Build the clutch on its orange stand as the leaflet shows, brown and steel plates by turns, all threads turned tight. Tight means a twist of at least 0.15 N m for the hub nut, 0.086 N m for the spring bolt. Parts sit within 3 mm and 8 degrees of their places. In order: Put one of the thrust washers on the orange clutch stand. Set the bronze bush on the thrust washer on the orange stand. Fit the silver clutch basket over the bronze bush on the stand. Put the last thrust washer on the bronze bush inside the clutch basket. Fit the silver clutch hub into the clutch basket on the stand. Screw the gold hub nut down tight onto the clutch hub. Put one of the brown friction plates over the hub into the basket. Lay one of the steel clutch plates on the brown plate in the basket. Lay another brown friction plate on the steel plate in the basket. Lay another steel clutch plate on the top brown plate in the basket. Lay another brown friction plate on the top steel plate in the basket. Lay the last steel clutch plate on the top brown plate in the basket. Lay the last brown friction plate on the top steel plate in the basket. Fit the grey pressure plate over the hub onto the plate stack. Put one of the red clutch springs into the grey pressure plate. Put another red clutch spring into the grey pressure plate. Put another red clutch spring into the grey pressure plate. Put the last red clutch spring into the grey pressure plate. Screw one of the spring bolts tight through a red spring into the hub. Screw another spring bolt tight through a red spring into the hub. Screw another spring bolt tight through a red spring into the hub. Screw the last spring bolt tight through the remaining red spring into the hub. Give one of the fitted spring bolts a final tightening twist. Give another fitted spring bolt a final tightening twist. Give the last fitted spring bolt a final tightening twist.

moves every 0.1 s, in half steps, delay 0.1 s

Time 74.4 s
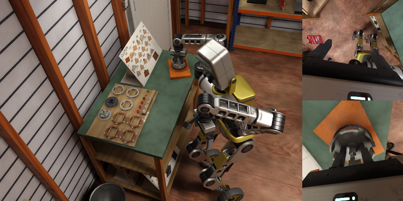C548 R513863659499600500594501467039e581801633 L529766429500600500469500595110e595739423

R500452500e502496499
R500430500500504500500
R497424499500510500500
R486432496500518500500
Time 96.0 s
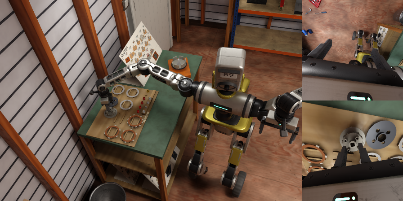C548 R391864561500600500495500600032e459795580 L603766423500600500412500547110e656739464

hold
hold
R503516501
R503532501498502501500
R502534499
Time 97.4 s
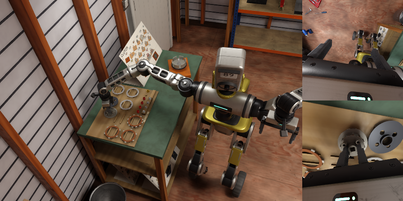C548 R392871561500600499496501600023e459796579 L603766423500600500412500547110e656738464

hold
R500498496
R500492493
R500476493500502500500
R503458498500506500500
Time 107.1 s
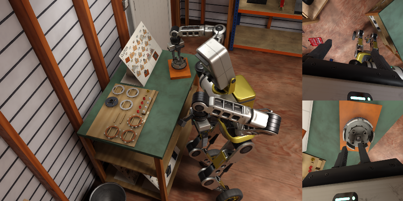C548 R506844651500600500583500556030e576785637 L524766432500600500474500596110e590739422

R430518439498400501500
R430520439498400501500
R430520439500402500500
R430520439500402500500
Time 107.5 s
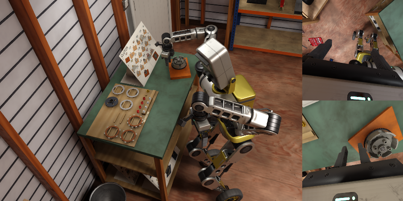C548 R491848638500600500521500598030e562789642 L524766432500600500474500596110e590739422

R430520439498402501500e423522515
R431520441498402501500e425526511
R433520440498400501500
R432520438498400501500
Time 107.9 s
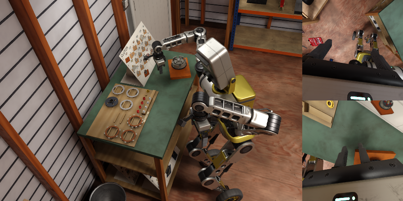C548 R475852624500600500448500585030e544793644 L524766432500600500473500596110e590739422

R430520439499402503500
R431522441499402503500
R439532447500406500500
R448544454500410500500
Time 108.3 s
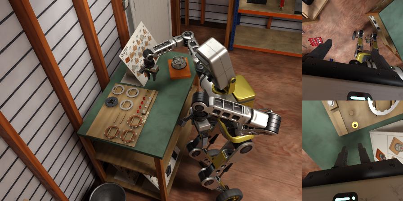C548 R461858611500600500404500527030e526798641 L524766432500600500474500596110e590739422

R463550468498422501500
R480550482499436503500
R491544492501462502500
R496532498500486500500
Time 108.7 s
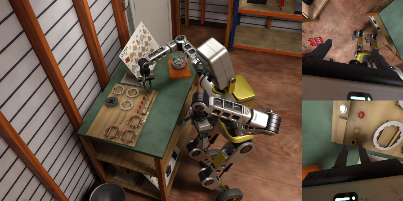C548 R455868605500600500402500481030e518802639 L524766432500600500474500596110e590739422

R500516500
hold
hold
R500500500
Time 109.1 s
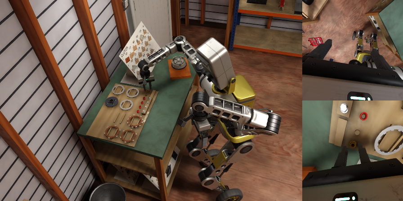C548 R455871605500600500402500479030e518802639 L524766432500600500473500596110e590739422

R500502500500500500497
R500512500500494500500
R497524499500486500500
R497526499
R500520500500496500500
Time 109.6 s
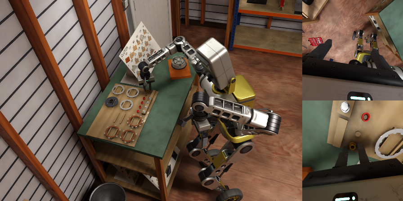C548 R455875605500600500404500473027e517803638 L524766432500600500473500596110e590739422

hold
R500502500
R500500500
hold
R500500500500500500473
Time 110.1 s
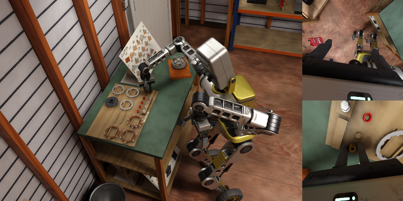C548 R455876605500600500404500473027e517803638 L524766432500600500473500596110e590739422

hold
hold
hold
R500498500
R501478502
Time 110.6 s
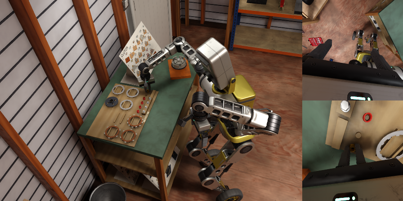C548 R455876605500600500404500473016e517804638 L524766432500600500473500596110e590739422

R505456504500498500500
R518438515500492500500
R536430530500488500500
R556438548500486500500
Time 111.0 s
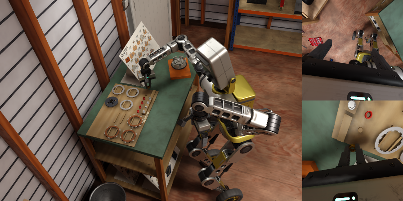C548 R459863609500600500405500468016e523799641 L524766432500600500473500596110e590739422

R570454561500484500500e589472522
R576464567500484500500
R579470568499484498500
R580470569499484498500
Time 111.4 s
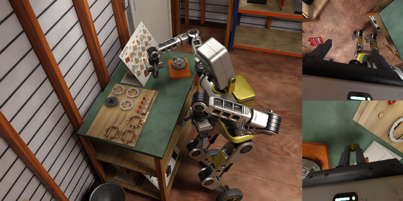C548 R475855624500600500410500456016e544793644 L524766432500600500473500596110e590739422

R578470570500484500500
R577470569500482500500e590488487
R579470568500482500500
R579470568500484500500
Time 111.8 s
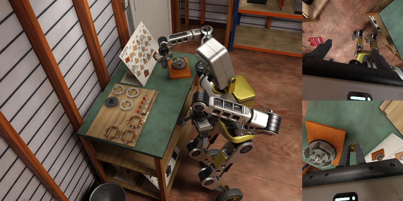C548 R493848639499600500416500445016e565789642 L524766432500600500473500596110e590739422

R576472567500484500500
R569474564500486500500
R563480556499486498500
R551496544500488500500
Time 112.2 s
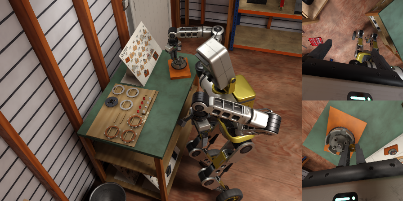C548 R508842653500600499423499436016e578787637 L524766432500600500473500596110e590739422

R539514535502492499500
R524524521502496499500
R509526508500498500500
R501518502
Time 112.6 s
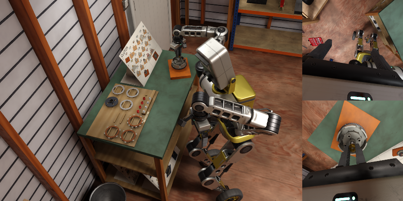C548 R514847658500600500426500433016e582788635 L524766432500600500474500596110e590739422

hold
hold
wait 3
R500502500
R501506502
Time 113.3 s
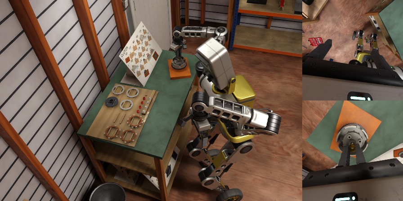C548 R514848658500600500426500433016e582789635 L524766432500600500474500596110e590739422

R501510502e503512501
R500512500e503512501
R502512499
R500510500
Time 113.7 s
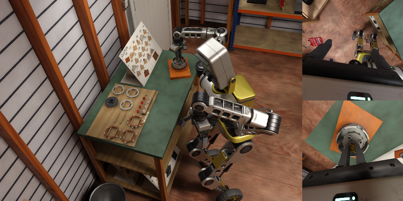C548 R514850659500600500426500433016e582790635 L524766432500600500473500596110e590739422

R500510500
R500510500
hold
hold
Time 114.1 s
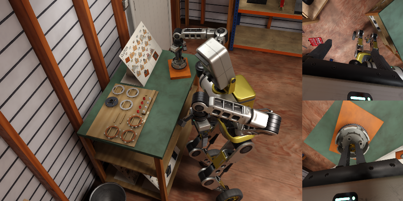C548 R514851658500600500426500433016e582791635 L524766431500600500473500596110e590739422

R501502502500524500500
R500502500502550499500
R500502500502578499500
R500502500500602500500
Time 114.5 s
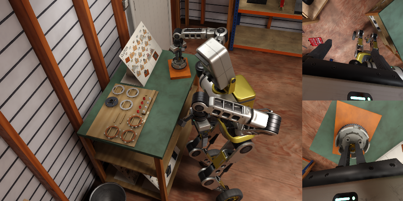C548 R514851658500600500407500462016e582789635 L524766432500600500474500596110e590739422

R500502500499612498500e500498500
R500502500499614498500
R500502500499614498500
R500502500501614497500
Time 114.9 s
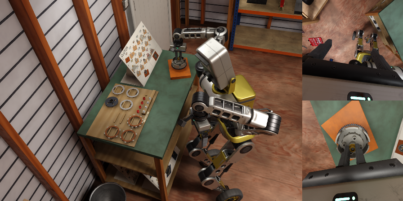C548 R513852658499600500411500545016e581788635 L524766432500600500473500596110e590739422

R501502502501614497500e496490500
R501502502500612500500
R501502502500612500500
R501502502499614498500
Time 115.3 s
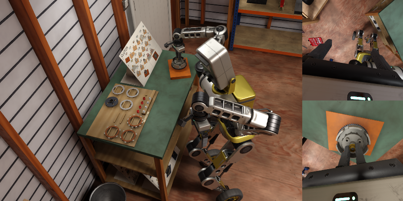C548 R513852659499600500476500597016e581785635 L524766432500600500473500596110e590739422

R501502502499614498500e496490500
R503502501501612497500
R503502501501612497500
R503502501499614498500e497490499
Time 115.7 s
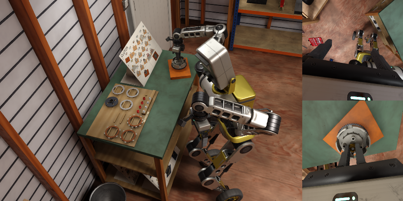C548 R513852659500600500558500582016e580782635 L524766432500600500473500596110e590739422

R503500501500614500500
R503500501500612500500
R503500501499612498500
R503500501499614498500
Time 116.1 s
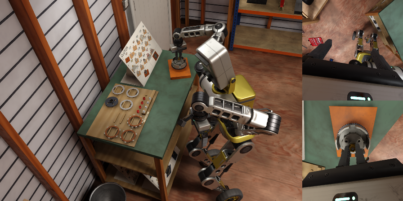C548 R513852659500600500600500510016e579778634 L524766432500600500473500596110e590739422

R502500499502614499500e494482497
R502500499502612499500
R502500499500612500500
R502500499499614498500e491480496
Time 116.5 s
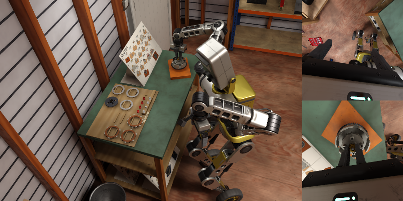C548 R514852659499600500572500431016e577774633 L524766432500600500474500596110e590739422

R502500499499614498500
R502500499500604500500
R502500499502564499500
R500500500499524498500
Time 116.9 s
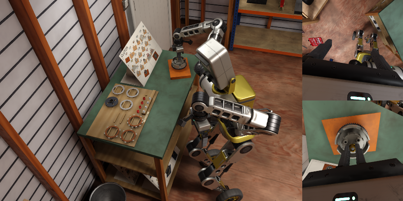C548 R514852659500600500510500401016e575770632 L524766432500600500473500596110e590739422

R500500500500504500500
hold
hold
R500500500500500500510
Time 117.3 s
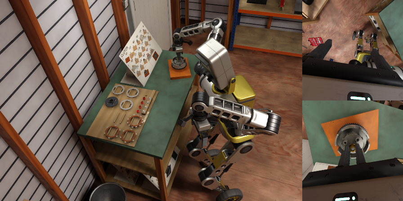C548 R514852659500600500508500400016e575770632 L524766432500600500474500596110e590739422

R500500500500500500509
hold
hold
R500500500500492500500
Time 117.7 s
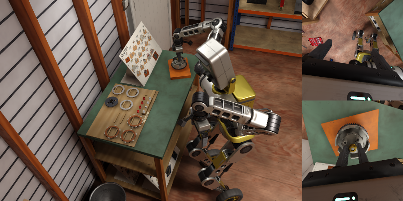C548 R514852659500600500508500400025e575770632 L524766432500600500474500596110e590739422

R500500500500452500500
R500500500500408500500e515526505
R500500500500388500500
R498500501500386500500
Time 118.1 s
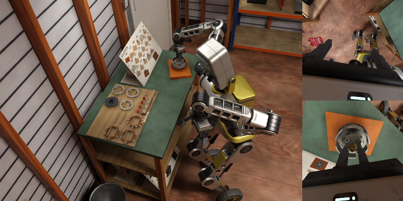C548 R514852659500600500562500421025e577774633 L524766432500600500474500596110e590739422

R497500499500386500500
R499500498498386501500
R500500500500384500500
R501500502500386500500e505522504
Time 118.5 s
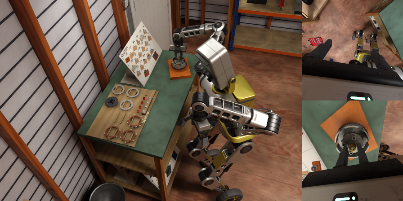C548 R514852659500600500600500497025e579778634 L524766432500600500473500596110e590739422

R500500500499386498500
R500500500500386500500
R499500498498386501500
R500500500500384500500
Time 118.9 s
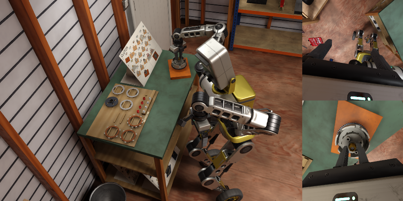C548 R514852658500600500567500574025e580781634 L524766432500600500474500596110e590739422

R500500500500384500500e502518503
R500500500500386500500
R500500500498386501500
R500500500498386501500
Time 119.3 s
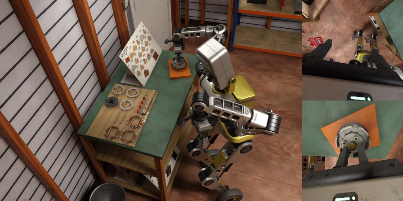C548 R514852659500600500486500599025e581785635 L524766432500600500473500596110e590739422

R500500500500386500500e505518501
R500502500500386500500
R500502500500386500500
R500500500500384500500
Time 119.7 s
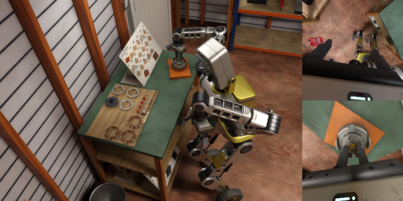C548 R514852659500600500415500553025e581787635 L524766432500600500474500596110e590739422

R500498500498384501500
R500500500498386501500e503514501
R500500500501386502500
R500500500501394502500
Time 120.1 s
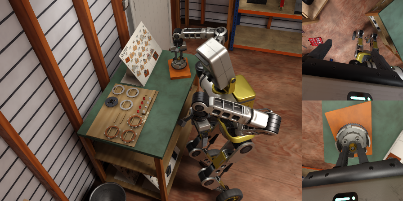C548 R513852659500600500405500469025e581790635 L524766432500600500473500596110e590739422

R500500500500434500500
hold
R500500500500496500500
hold
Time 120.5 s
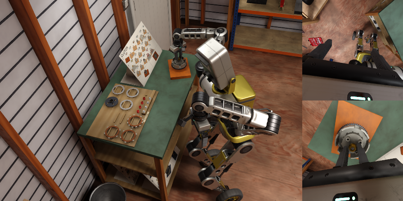C548 R513852659500600500418500443025e581790635 L524766432500600500474500596110e590739422

hold
R500500500500502500475
hold
hold
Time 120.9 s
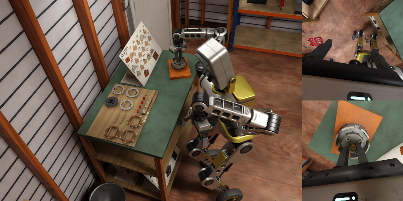C548 R514852659500600500418500443016e581790635 L524766432500600500474500596110e590739422

hold
R500500500500508500500
R500500500500548500500
R500500500500592500500e500498500
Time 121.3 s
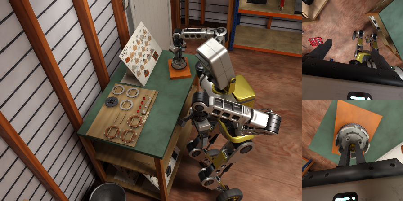C548 R513852659500600500410500456016e581789635 L524766432500600500473500596110e590739422

R500500500500610500500
R501500502500614500500
R501500502499614498500e496490500
R503500501501614497500
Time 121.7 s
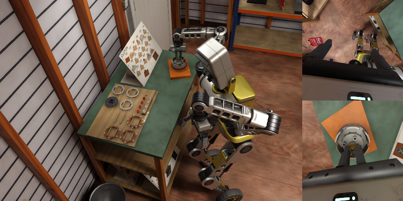C548 R513852659500600500408500539016e581788635 L524766431500600500473500596110e590739422

R503500501502616499500e497490499
R503500501501616497500
R503500501499614498500
R503500501501614497500e497490499
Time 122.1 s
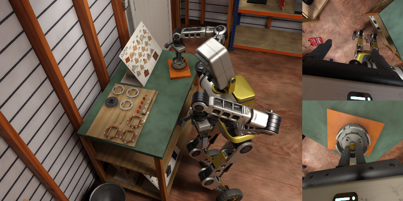C548 R513852659499600500471500596016e581785635 L524766432500600500473500596110e590739422

R503500501501616497500
R503500501499614498500
R502500499500614500500e499490498
R502500499501616497500
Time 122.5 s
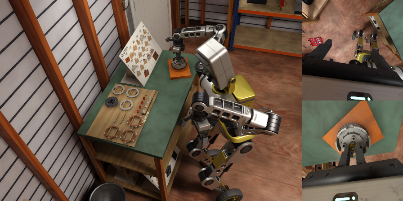C548 R513852659499600500554500584016e580783635 L524766432500600500474500596110e590739422

R502500499499616498500
R502500499500614500500
R502500499501614497500e496486498
R502500499499614498500
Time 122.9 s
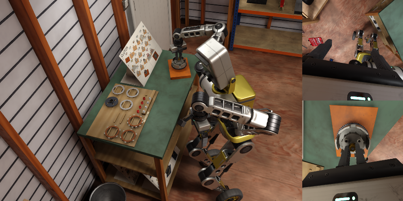C548 R513852659500600500599500512016e579779634 L524766432500600500473500596110e590739422

R502500499500614500500
R502500499502616499500
R502500499499616498500
R502500499499614498500e492482498
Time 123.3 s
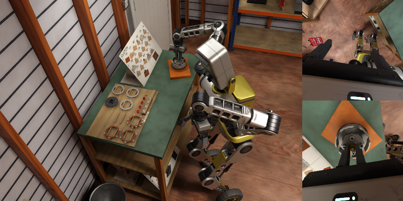C548 R514852659500600500573500431016e577774633 L524766432500600500473500596110e590739422

R500500500502614499500
R500500500502606499500
R500500500500566500500
R500500500500524500500
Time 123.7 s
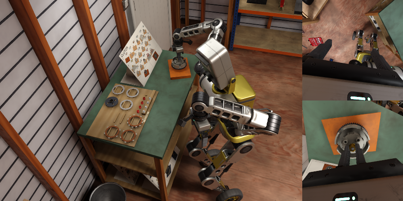C548 R514852659500600500510500401016e576771632 L524766432500600500474500596110e590739422

hold
hold
R500500500500498500510
R500500500500500500509
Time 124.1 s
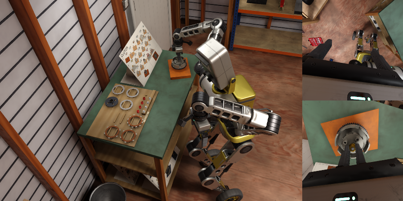C548 R514852659500600500509500400018e575770632 L524766432500600500474500596110e590739422

hold
hold
R500500500500490500500
R500500500500450500500
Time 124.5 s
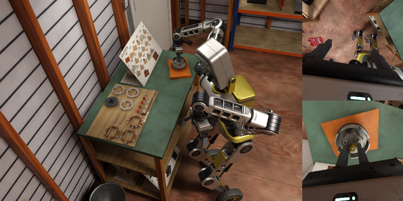C548 R514852659500600500511500401025e576770632 L524766432500600500473500596110e590739422

R500500500500408500500e510524506
R500500500500390500500
R500500500500386500500
R500500500500386500500
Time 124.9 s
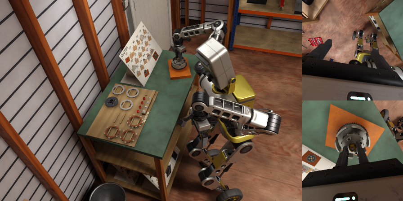C548 R514852659500600500577500436025e578775633 L524766432500600500474500596110e590739422

R500500500500386500500e509526504
R500500500500386500500
R500500500499386498500
R500500500499384498500
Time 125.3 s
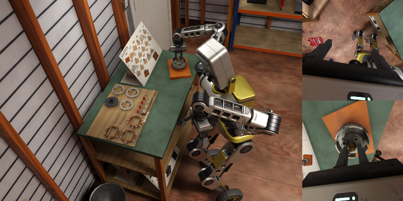C548 R514852659500600500598500518025e579780634 L524766432500600500473500596110e590739422

R500500500498384501500
R500500500498386501500
R502500499500386500500e505518501
R500500500500386500500
